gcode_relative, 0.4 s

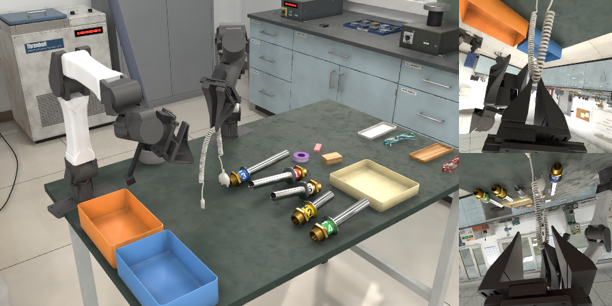R 390 -183 213, 15 89 -44, -98 18 3, 53. L 401 -86 265, 23 -70 -67, 94 34 -4, 10. Camera 1238 -865 772, -63 63 -45, 71 71 -1

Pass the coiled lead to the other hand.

T1 G91 G1 X9.8 Y3.8 Z2.8 A-0.1 B-1.1 C1.2 S53.0
T2 G91 G1 X6.3 Y-5.1 Z12.3 A-1.8 B-1.8 C0.3 S0.1
